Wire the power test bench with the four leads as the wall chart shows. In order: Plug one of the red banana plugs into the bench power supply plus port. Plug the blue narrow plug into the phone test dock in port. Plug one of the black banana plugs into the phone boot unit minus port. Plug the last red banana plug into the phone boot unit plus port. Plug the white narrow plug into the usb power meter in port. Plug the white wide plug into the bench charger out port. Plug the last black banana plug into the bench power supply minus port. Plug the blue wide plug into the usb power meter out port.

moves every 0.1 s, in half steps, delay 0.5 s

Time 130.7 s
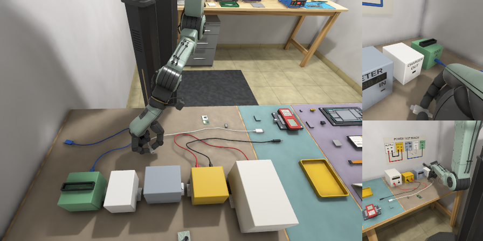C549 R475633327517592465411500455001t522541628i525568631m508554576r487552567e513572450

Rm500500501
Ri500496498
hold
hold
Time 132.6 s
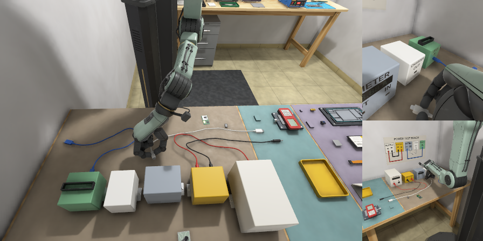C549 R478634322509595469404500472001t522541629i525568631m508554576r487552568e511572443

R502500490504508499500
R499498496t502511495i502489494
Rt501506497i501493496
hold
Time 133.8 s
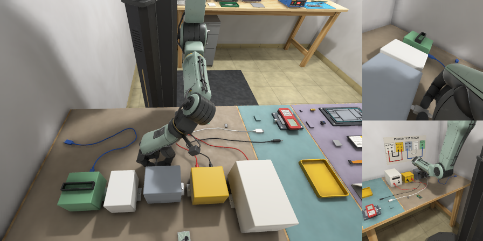C549 R481635313497598480400497501001t522541628i524568631m508554576r487552567e512569417

R500500497
R500500497t502507497i502492496
R502500496499502499500t502509496i502491495
Rt502510496i502489494
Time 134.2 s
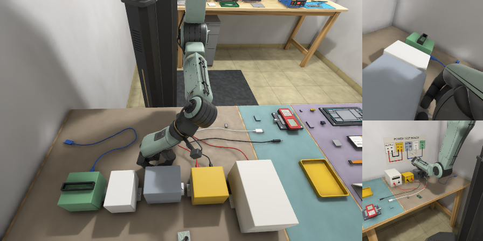C549 R481635311496598481400496501001t522541628i524568631m508554576r487552567e512568415

Rt503512495i502488493
R500500497t503513494i503487492
Rt503514493i503485491
hold
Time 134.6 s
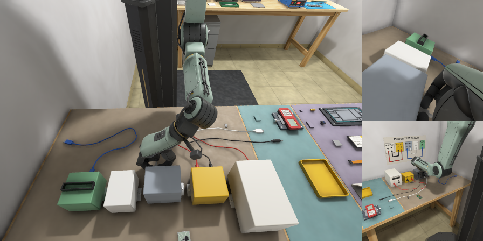C549 R481635311496598481400496501001t522541628i525568631m508554576r487552567e512568414

hold
Rt504516492i499484489
Rt505518491i500481488
Rt505519490i500481487
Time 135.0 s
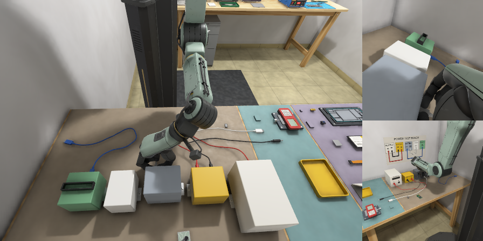C549 R481635311496598480400497502000t521542628i527568631m508554576r487552567e512568414

hold
R500500497500502500500
R500500494
R503500492500502500500
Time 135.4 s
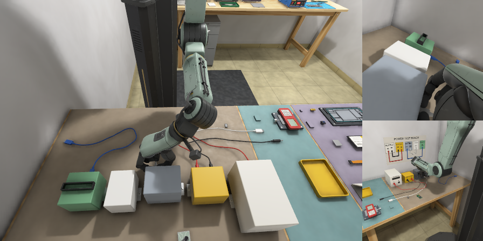C549 R481635311496598480400497502000t521542628i527568631m508554576r487552567e512568414

R502498490500502500500
R502498487500502500500
R502498487499504501500
R503498486
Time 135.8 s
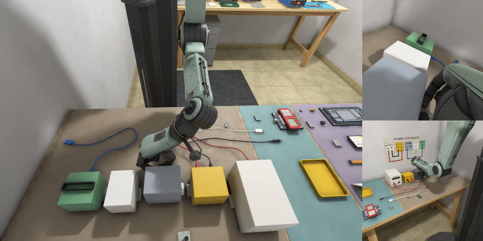C549 R481635310496598481400497503000t521542628i526568632m508554576r487552567e512568413

R502500485499502499500
Rt508519490
R501500486
R502500487500500500500
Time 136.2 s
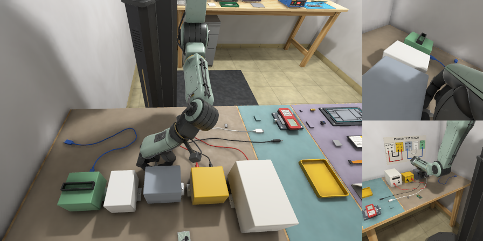C549 R481635310495598481400496506000t519542628i526568632m508554576r487552567e512567412

R502500487
R501500486
R501500486
hold
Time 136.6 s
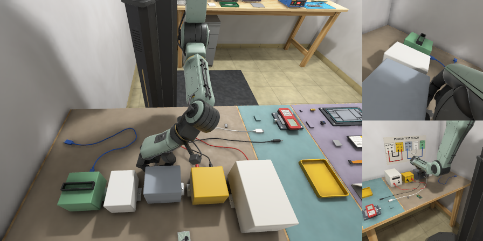C549 R482635309495598481400497507000t520542628i526568632m508554576r487552567e512567410

hold
hold
R500500500t507516492i503483489
R500500508500500500500t507514493i502485490
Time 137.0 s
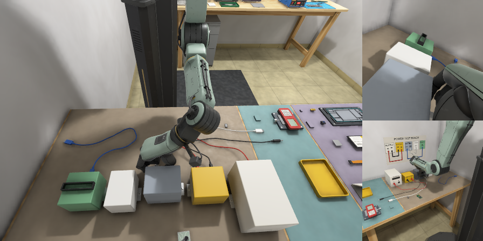C549 R482635308495598481400496508000t521542628i526568632m508554576r487552567e513566409

R498502515t506513494i502487492
R498500518t504512494i502489493
R499500520t502510495i502491495
R498500518t500506497i501495497
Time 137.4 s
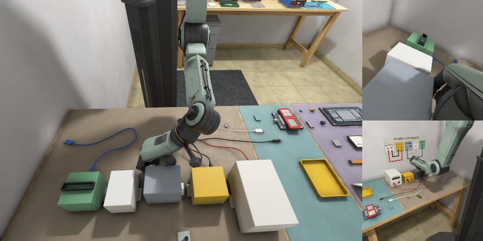C549 R482635308495598481400496507000t521542628i526568632m508554576r487552567e513566408

R499500514t499505497i501496498
R498502510
hold
Rt500505498
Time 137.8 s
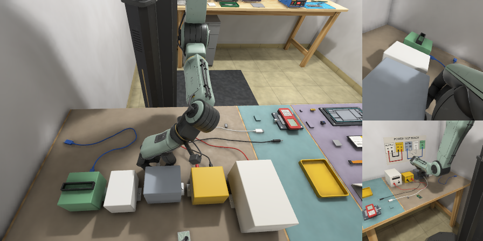C549 R482635310495598481400496507001t525541629i525567631m508554576r487552567e512567411

Rr500500501
hold
R500500506i500497498m500500501
R501504513497498497500
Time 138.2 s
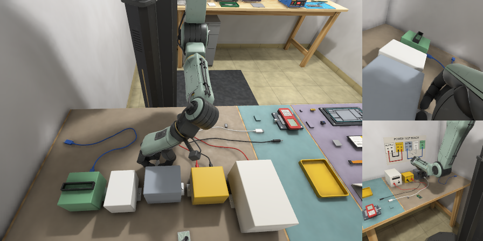C549 R481635312495598481400496508001t524541629i525567631m508554576r487552567e512568413

R499510520494494497500
R499520523493492495500
R499524523493494495500
R498520515
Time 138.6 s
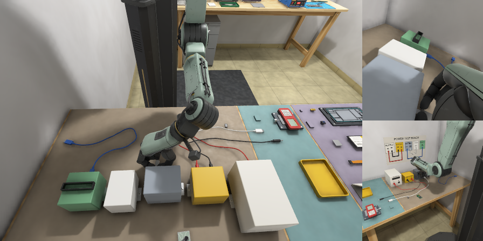C549 R481635312495598481400496508001t524541629i525567631m508554576r487552568e512568413

R500516508497498500500t500503499i500497499
Rt500501500i500499500
Rt500499500i500501500
hold
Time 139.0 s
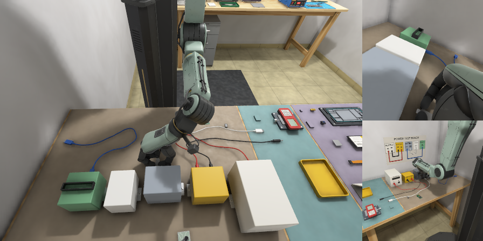C549 R481638315499597478400499503001t524541629i524568631m508554577r487552568e512569419

Rt500498500i500501500
Rt500498500i500502500
Rt500497500i499503500
Rt500494500i499508500m500499504r500499503
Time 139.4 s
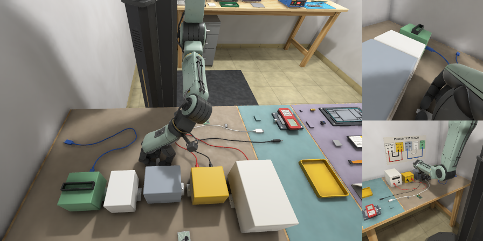C549 R481640316499597476400500502001t524541629i524568631m508554577r487552568e512570422

Rt499495500m500498508r500499506
Rt499498500m500498509r500499506
Rm500500507r500499506
Rm500500505r500498505
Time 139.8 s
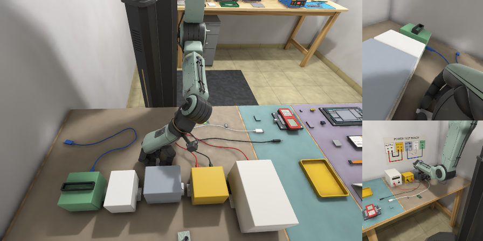C549 R482641317499597476400500502004t523539629i524570631m508554577r487552568e512570422

Rr500498504
Rr500499503
hold
hold
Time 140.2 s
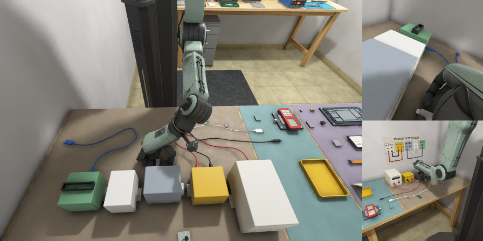C549 R481640317499597476400500502011t523534629i523577631m508552585r487550574e512570422

R500504511494500500500
R499506520489498500500
R499508523486496499500
R499506517486496499500
R501506510492498500500
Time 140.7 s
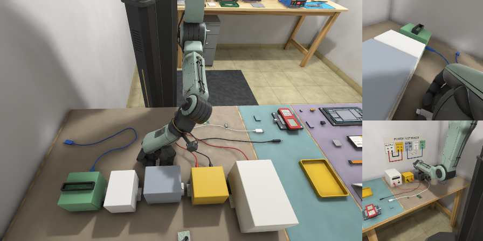C549 R481640317499597476400500502011t522535629i523577631m508552589r487548580e512570422

hold
R500504503t499500500
hold
Rt499502500i500498500
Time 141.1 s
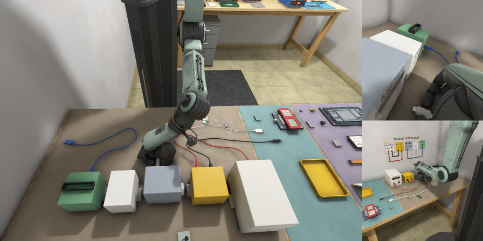C549 R481641319500595470400500501011t522535629i523577631m508552589r487548580e512571428

Rt500505500i501495500
R500506503
Ri501495500
Ri500495500
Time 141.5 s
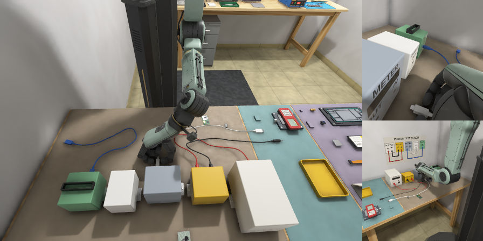C549 R482642320500594466400500500011t523535629i523577631m508552589r487548580e511571431

Ri500495500
Rt499502500i500495500
Rt499499500i500499500
Rt500502499i501497498m500500499r500500499
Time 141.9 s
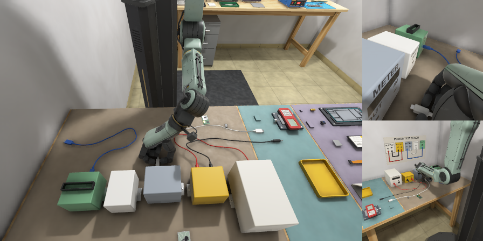C549 R482642320500594466400500500005t523538628i524573631m508552589r487548580e511571431

Rt500506497i501494496m500500496r500500496
R500506503t500508497i501493496
Rm500500496r500500496
Rt500508498i501492497m500500496r500500497
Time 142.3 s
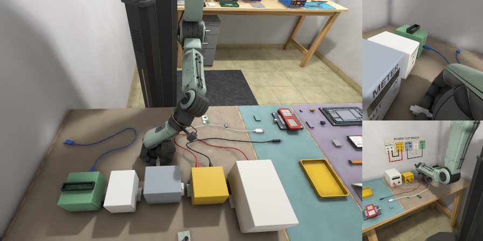C549 R481642320500594466400500500002t523539629i524568631m508552589r487548580e511571431

Rm500500496r500500497
Rt501508497m500500496r500501497
R499498501
R499490496501502501500m500500496r500501497
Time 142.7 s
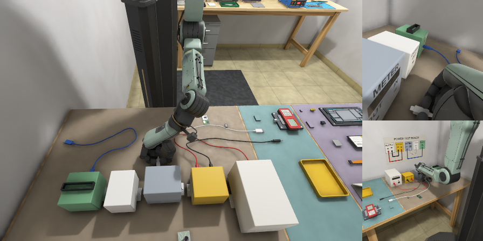C549 R482642320500594466400500500001t523540627i525568630m508552585r487549576e511571431

R499482487500504503500t500507497i501493496r500501497
R499474479500506503500t500504499i501496498m500501497r500501497
R498470474503506503500t501503499i501497498m500502499r500501498
R500480476t501503499
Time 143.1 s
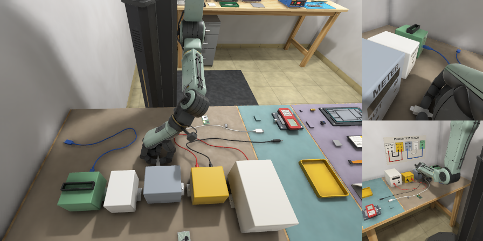C549 R482642320500594466400500500000t523540628i525567631m508552580r487549572e511571431

R501494483
R500500492
hold
hold
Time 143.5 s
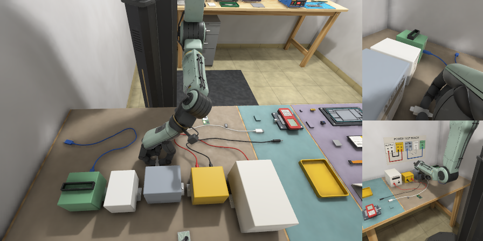C549 R481637316497594467400498503001t522540628i525567631m508553576r487551568e512571427

hold
R500496503
R499494501
R500496500
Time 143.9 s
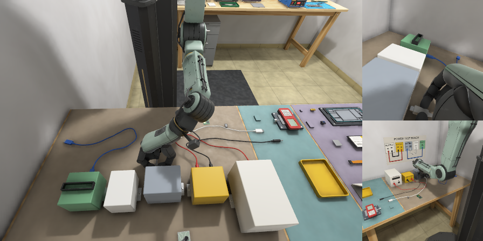C549 R481636312497595468400498504002t523540628i525568631m508554576r487551568e512570422

R500498500
R501500499
R500500497
R500500497
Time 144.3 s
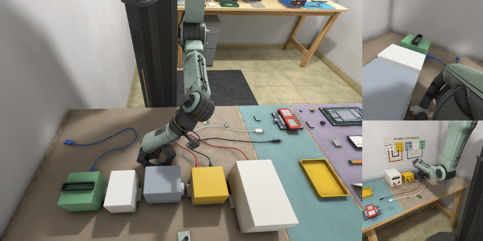C549 R481635312497595467400498504002t523540628i525568631m508554576r487551568e512570422

R499500499
R499500499
R500500497t501504499i501495498
Rt501505498i501495497
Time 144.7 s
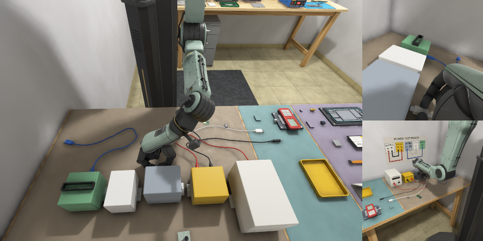C549 R481635311497595468400498504002t523540628i525568631m508554576r487551568e512570422

Rt501506498i501494497r500501500
Ri501493496m500500499
Rt502507498i501492496
Rt502510496i501490494
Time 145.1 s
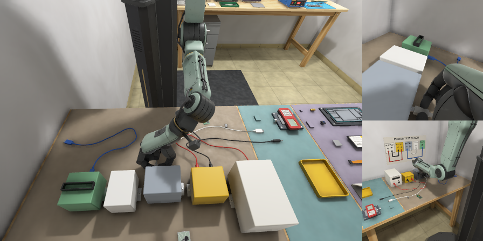C549 R481635311497595468400498504002t522540628i525568631m508554576r487551568e512570421

Rt503516492i503484490m500500501
R500502500499502501500t503519491i504482489
Rt503520490i504481488
Rm500500499
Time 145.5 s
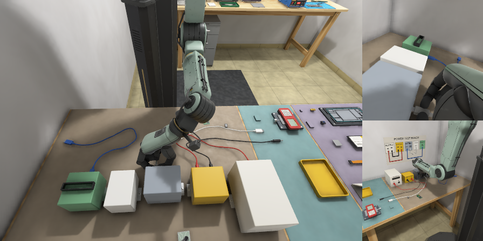C549 R481635310497594467400498504001t522540628i525568631m508554576r487552568e512570420

R500502497t504520490
R500502497501502499500
R500500494
R500502494500502500500
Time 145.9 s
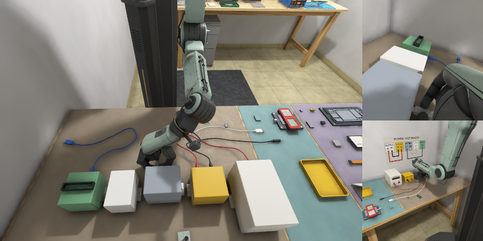C549 R481635310496594467400497505001t522541628i524568631m508554577r487552568e512570420

hold
hold
R500500494499502499500
R500500492
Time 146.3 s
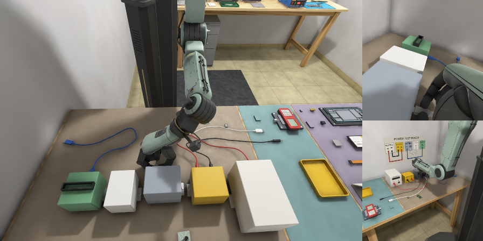C549 R481635310496595468400497505001t522541628i525568631m508554576r487552568e512569420

R500500489500504500500
R502500490
R502500490500504500500
R500500489
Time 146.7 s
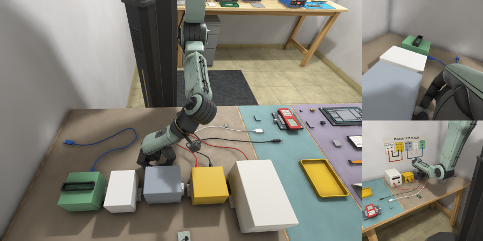C549 R481635310495594467400497506001t522541628i525568631m508554575r487552568e512569419

R501500486
R501500486
R501500486
hold
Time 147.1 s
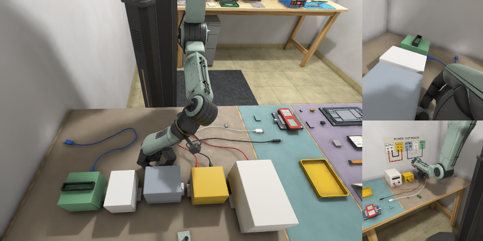C549 R482635310495594468400497509000t521541628i525568631m508554575r487552568e512569418

R502498487
R501498486
Rt508519491i504480487
hold
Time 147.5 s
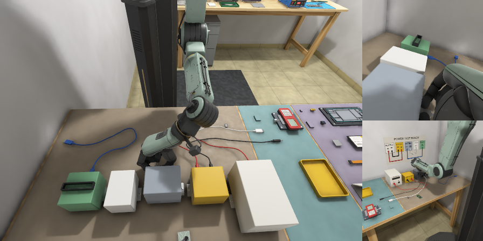C549 R482635309494594468401497510000t520542628i525568631m508554575r487552568e512569416

hold
R502500496
R500500500
R498500504
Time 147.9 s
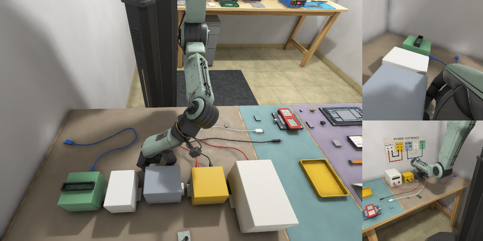C549 R482635308494594468401497510000t519542628i525568631m508554575r487552568e513568415

R498500507
R500500508
R498500507
R498500507500502500500
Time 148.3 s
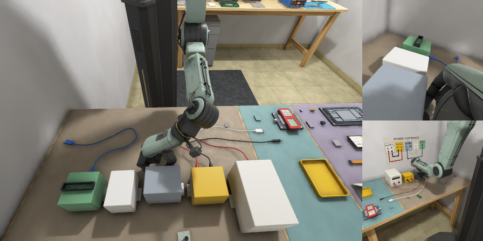C549 R482634308494594467400497510000t520542628i525568631m508554575r487552568e513568415

Rt506518490i504483488r500500499
Rt506520489i504481487
hold
hold
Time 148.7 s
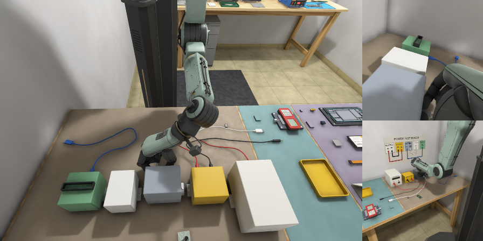C549 R482634308495594467400498509001t522541629i525567631m508554575r487552568e512569416

R499500499
R500500494
R500500492
R502500490
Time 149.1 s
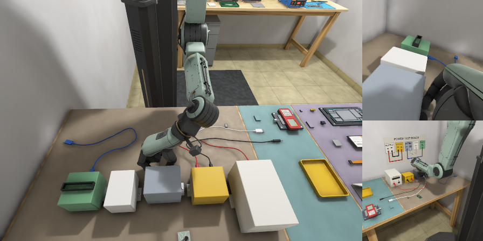C549 R482634308494594467401498510001t523541629i525567631m508554575r487552567e513569417

hold
Rt504516493i503485491
R500500494t501505498i501495497
R500500497t500499500i501500500
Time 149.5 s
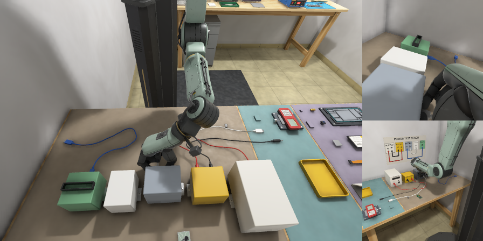C549 R482634308494595468401497510001t523541629i525567631m508554575r487552567e513568416

R499500499i500501500
Rt501498500
Ri500501500
R500500503t501497500i500503500
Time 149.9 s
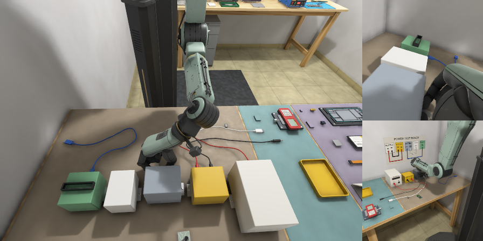C549 R482634308494595468401497510001t523541629i524567631m508554575r487552567e513568416

Rt500493501i499508499m500499504r500498504
Rt500493501m500498508r500497507
Rt500495500i499504499m500498509r500497508
Rm500500507r500499507
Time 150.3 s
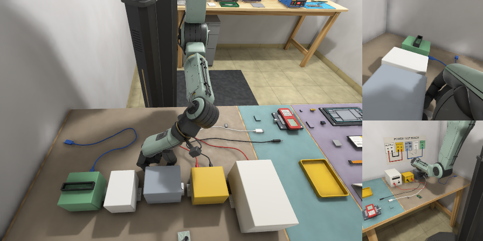C549 R482634308494594468401498510003t523539629i524569632m508554575r487552567e513568416

R501494507m499501506r500500505
R505490514t500499500r500500504
R520488519i500499500
R537488523500498500500t500498500i500503500m500500501
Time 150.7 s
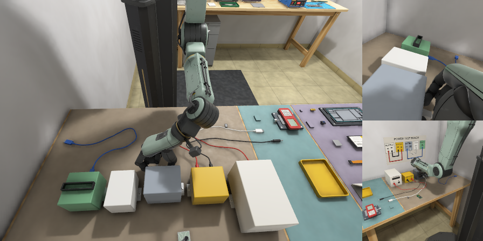C549 R482634308494594467401498510012t522533629i524576631m508552582r487549572e513568416

R556492519497494500500t500499500
R566496515496488498500t500501500
R570498514494476497500
R569498513493468495500
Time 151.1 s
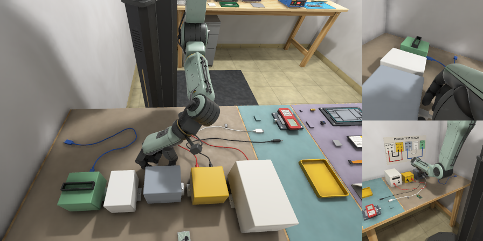C549 R483633309494594467401498510014t522532629i523577630m508553589r487548579e513569417

R569500516492464494500
R569500516492462494500
R569500516493462493500
R570500514495464491500
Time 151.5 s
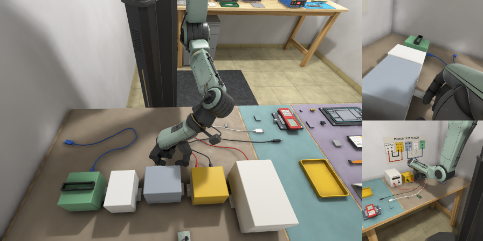C549 R496631312497594465400498503015t522532629i523579630m508553589r487548580e514570423

R567500517496464493500
R567500520496462493500
R567500525498462491500
R567500528499462493500
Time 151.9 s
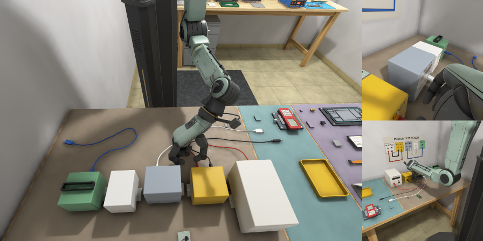C549 R512631315510592461403501476014t522533629i523579630m508553589r487548580e514572434

R564500531500462494500
R564500534502462496500
R564500537504462496500
R559500541506464497500
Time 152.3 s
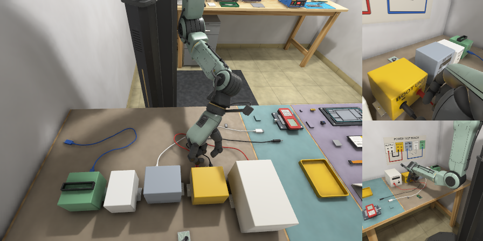C549 R527630318525590464413504451014t522533629i523579630m508553589r487548580e512572442

R558500542507464499500
R556500546506462500500
R556500549507462502500
R553500552508462503500
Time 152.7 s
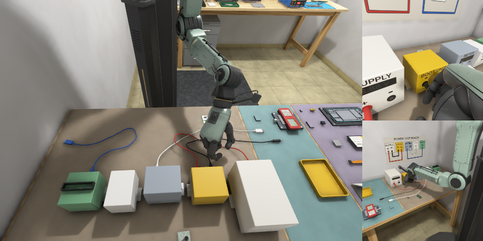C549 R542630325536589474431507428014t522533629i523579630m508553589r487548580e509572448

R552498550510462505500
R552500550510462507500
R553500552508462509500
R553500552508464509500
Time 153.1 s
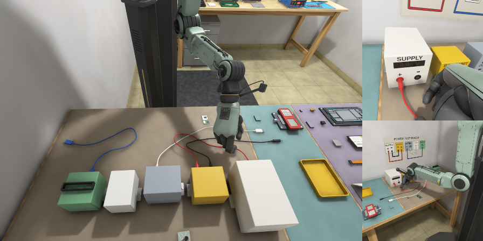C549 R555630335541591489453511413014t522533629i523579630m508553589r487548580e507571452

R548500546508464509500
R542500540507464510500
R530500530505472509500
R518500519504482504500
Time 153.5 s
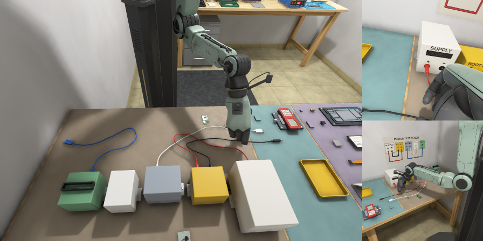C549 R566630347537593506478515404014t522533629i523579630m508553589r487548580e506571452

R508500509503492503500
hold
hold
hold
